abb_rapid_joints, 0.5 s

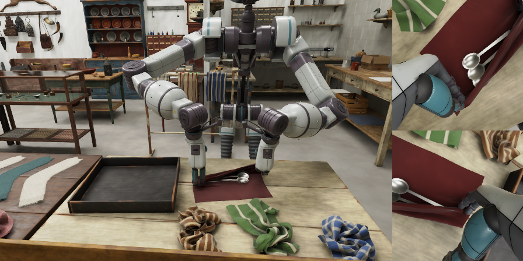R joints 81 45 -85 94 77 -83 49, 605 -202 865, -68 0 -73, 73 0 -68, 111, tips 21 0 153, 32 133 151, 6 131 154. L joints 57 24 -53 92 57 -109 52, 562 45 857, -76 0 -65, -65 0 76, 0, tips 21 -50 153, 29 -62 155, 6 -60 154. Torso joints 532. Base. Camera 1575 -107 1402, -93 -11 -36, -11 99 -2
T_ROB_R: MoveAbsJ [81.2,45.5,-85.5,93.7,76.8,-82.8,48.6], vmax, fine, tool0;
T_ROB_R: g_MoveTo 111.1;
T_ROB_R: Set_thumb [21.3,0.0,153.3];
T_ROB_R: Set_index [32.0,132.6,150.6];
T_ROB_R: Set_middle [5.6,130.5,153.8];
T_ROB_L: MoveAbsJ [57.3,24.0,-53.0,92.1,57.2,-109.3,51.9], vmax, fine, tool0;
T_ROB_L: g_MoveTo 0.0;
T_ROB_L: Set_thumb [21.2,-49.8,153.2];
T_ROB_L: Set_index [29.4,-62.0,154.7];
T_ROB_L: Set_middle [6.2,-60.2,154.4];
Set_torso [532.2];
Set_base [0.0,0.0,0.0];

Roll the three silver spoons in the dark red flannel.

T_ROB_R: MoveAbsJ [80.9,48.5,-84.8,100.0,69.4,-78.1,52.7], vmax, fine, tool0;
T_ROB_R: g_MoveTo 103.4;
T_ROB_R: Set_thumb [21.4,0.2,153.3];
T_ROB_R: Set_index [30.0,119.2,154.1];
T_ROB_R: Set_middle [5.6,122.6,154.6];
T_ROB_L: MoveAbsJ [57.2,24.0,-53.1,92.1,57.2,-109.2,51.9], vmax, fine, tool0;
T_ROB_L: Set_thumb [22.6,-64.3,148.5];
T_ROB_L: Set_index [28.8,-51.3,150.8];
T_ROB_L: Set_middle [6.6,-55.9,152.0];
Set_base [-0.1,-0.2,0.0];
